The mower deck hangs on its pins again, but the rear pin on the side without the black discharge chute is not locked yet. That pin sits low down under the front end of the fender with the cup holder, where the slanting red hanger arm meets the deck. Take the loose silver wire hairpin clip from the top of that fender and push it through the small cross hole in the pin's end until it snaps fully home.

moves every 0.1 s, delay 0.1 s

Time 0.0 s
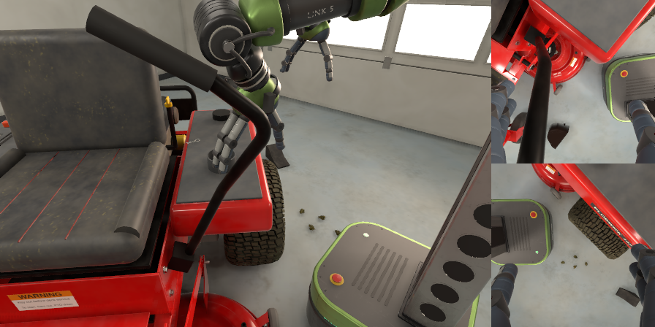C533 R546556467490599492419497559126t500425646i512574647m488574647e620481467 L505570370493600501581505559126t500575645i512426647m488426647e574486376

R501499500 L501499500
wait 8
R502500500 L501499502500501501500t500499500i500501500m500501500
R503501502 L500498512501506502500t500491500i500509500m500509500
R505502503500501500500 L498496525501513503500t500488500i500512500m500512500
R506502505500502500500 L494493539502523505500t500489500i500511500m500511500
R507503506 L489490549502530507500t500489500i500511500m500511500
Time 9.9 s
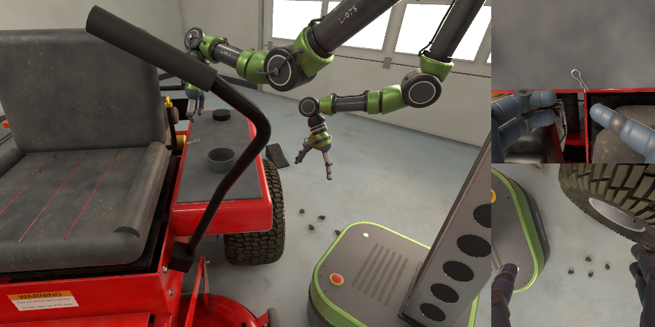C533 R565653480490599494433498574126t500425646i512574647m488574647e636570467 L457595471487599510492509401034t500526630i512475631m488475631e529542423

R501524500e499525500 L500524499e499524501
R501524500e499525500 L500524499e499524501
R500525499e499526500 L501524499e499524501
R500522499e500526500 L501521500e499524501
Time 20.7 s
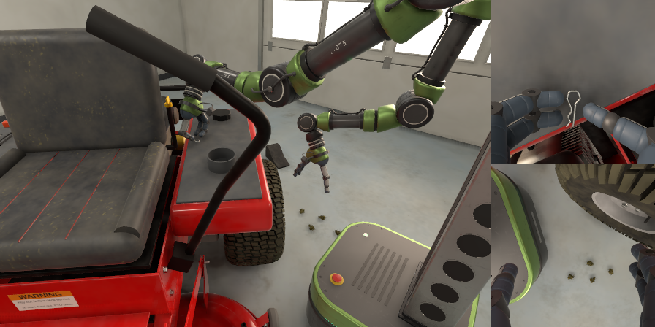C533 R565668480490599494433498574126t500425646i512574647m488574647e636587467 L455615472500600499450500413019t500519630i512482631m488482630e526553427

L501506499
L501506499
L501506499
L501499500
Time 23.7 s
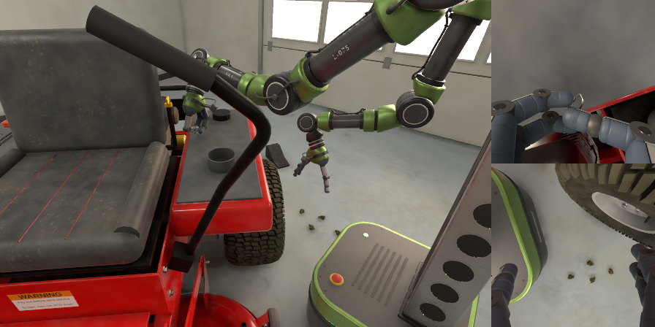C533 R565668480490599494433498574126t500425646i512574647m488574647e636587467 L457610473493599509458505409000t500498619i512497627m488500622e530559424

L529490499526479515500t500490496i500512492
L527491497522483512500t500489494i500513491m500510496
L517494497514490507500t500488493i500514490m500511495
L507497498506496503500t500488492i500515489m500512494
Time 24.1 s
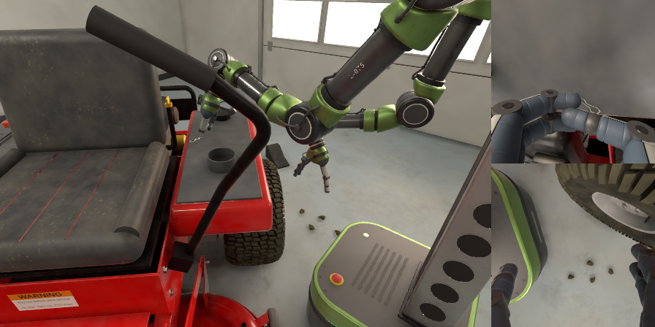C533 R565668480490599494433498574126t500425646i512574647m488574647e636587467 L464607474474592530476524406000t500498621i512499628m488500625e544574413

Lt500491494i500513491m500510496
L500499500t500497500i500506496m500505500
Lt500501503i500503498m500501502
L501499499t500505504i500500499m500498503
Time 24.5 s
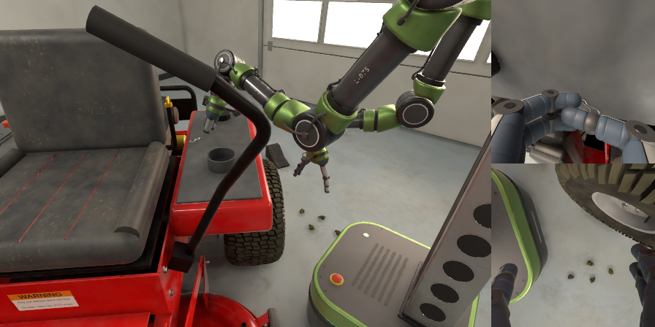C533 R565668480490599494433498574126t500425646i512574647m488574647e636587467 L467606474468588536480531407000t500498623i512499630m488500626e547576410

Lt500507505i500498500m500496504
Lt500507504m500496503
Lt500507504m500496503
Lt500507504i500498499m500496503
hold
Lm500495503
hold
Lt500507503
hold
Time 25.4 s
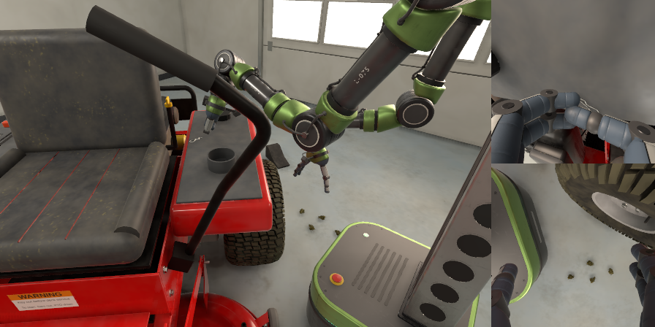C533 R565668480490599494433498574126t500425646i512574647m488574647e636587467 L467606474468588536480531407000t500501624i512498631m488498629e547576410

hold
L501498500505492501500
L501497500509484501500t500504501i500497500m500497500
L502497499515473502500t500508501i500491500m500492500
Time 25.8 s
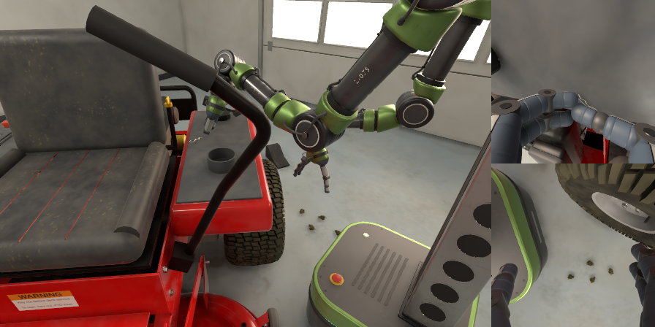C533 R565668480490599494433498574126t500425646i512574647m488574647e636587467 L467606474466586537484533407000t500507627i512496631m488494631e547576410

L503496499519466501500t500513501i500487500m500488500
L503496499522461501500t500511501i500488500m500489500
L502495500523460500500t500507501
L502496500522459499500t500502501m500497500
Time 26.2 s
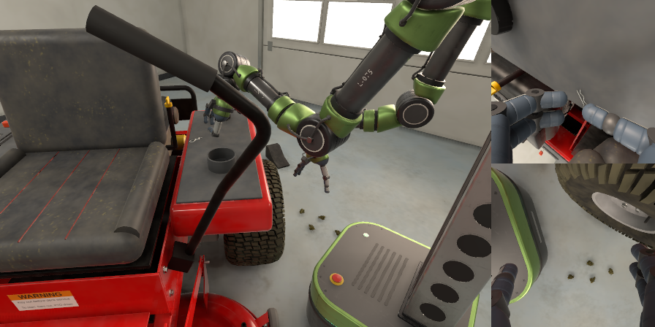C533 R565668480490599494433498574126t500425646i512574647m488574647e636587467 L467605474449577538519553418018t500519628i512484630m488483631e549578408

L502496501522459498500
L502496500521459497500
L502496500521459497500
L501497500521458496500t500499500
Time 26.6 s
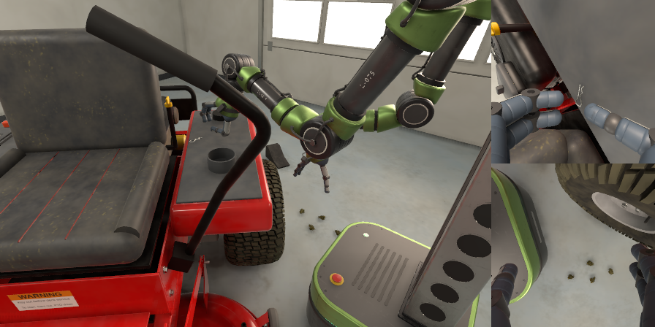C533 R565668480490599494433498574126t500425646i512574647m488574647e636587467 L467603474434569528553570452021t500520629i512482631m488481631e551579406

L501497501521458495500m500501499
L501497501521458494500
L501497501520458494500m500501500
L501498501520458494500
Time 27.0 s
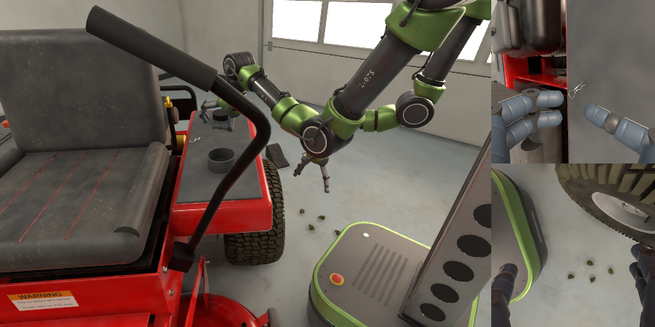C533 R565668480490599494433498574126t500425646i512574647m488574647e636587467 L467602474428569510569572502020t500519629i512482631m488482630e551579407

L500498501519458493500
L500498501519458492500
L499499500519458492500
L498500500519458492500
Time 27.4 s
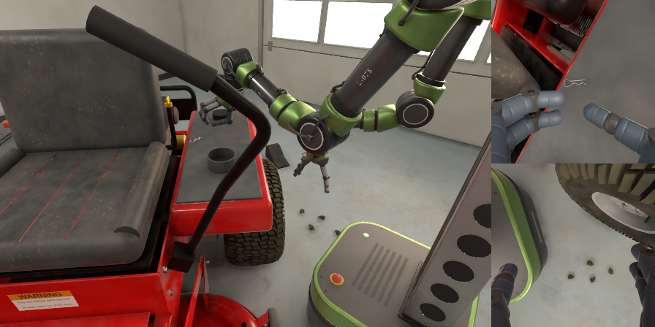C533 R565668480490599494433498574126t500425646i512574647m488574647e636587467 L467602474434574491561560552020t500519629i512482631m488482631e549577409

L496500499519458491500
L494502499519458491500
L491504498518459490500
L488505498518459490500
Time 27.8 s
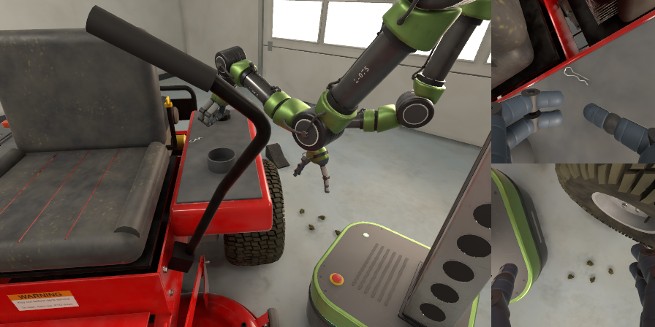C533 R565668480490599494433498574126t500425646i512574647m488574647e636587467 L466603474450584479530540587020t500519629i512482631m488482631e546576411

L485505496518459490500
L484506496519458489500
L483506495519458489500
L483508495519459488500
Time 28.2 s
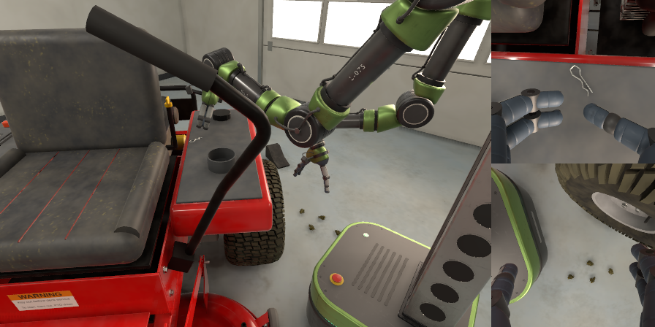C533 R565668480490599494433498574126t500425646i512574647m488574647e636587467 L461606473473594479486518597020t500519629i512482631m488482631e541573411

L484508495518460488500
L486507495517463489500
L489506496515468490500
L492505497511477493500
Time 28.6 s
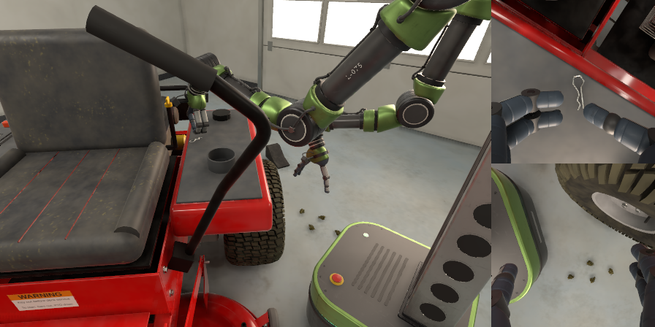C533 R565668480490599494433498574126t500425646i512574647m488574647e636587467 L456608471492599490448504586020t500519629i512482631m488482631e537571410

L495504498507486496500
L498503499504493498500
hold
L501500500
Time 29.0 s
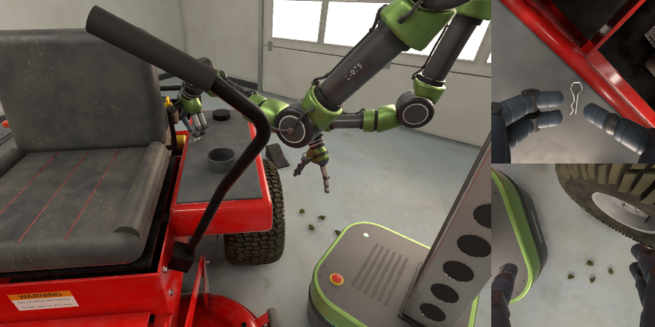C533 R565668480490599494433498574126t500425646i512574647m488574647e636587467 L454610471500600500431500572020t500519629i512482631m488482631e535571408

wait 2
L500500500
L499502500
L499504500499500500500
L499505499
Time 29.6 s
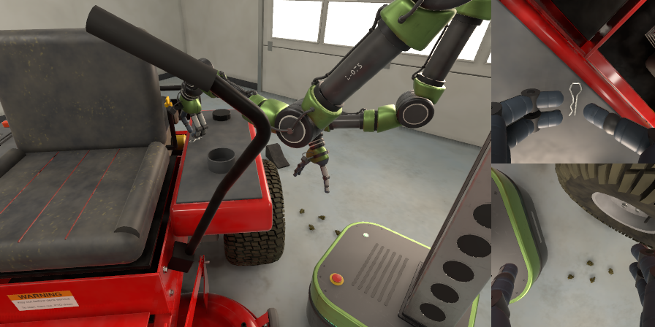C533 R565668480490599494433498574126t500425646i512574647m488574647e636587467 L454611471500600500431500572020t500519629i512482631m488482631e535571408

L499505499
L499505499
L499505500
L499505500
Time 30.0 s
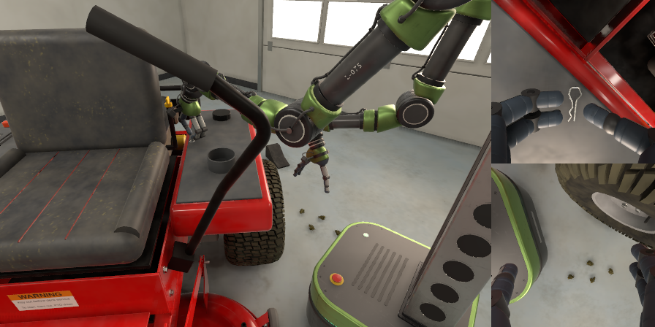C533 R565668480490599494433498574126t500425646i512574647m488574647e636587467 L453613471500600500431500572020t500519629i512482631m488482631e535571408

L500505500
L500505500
L501506500
L501506500
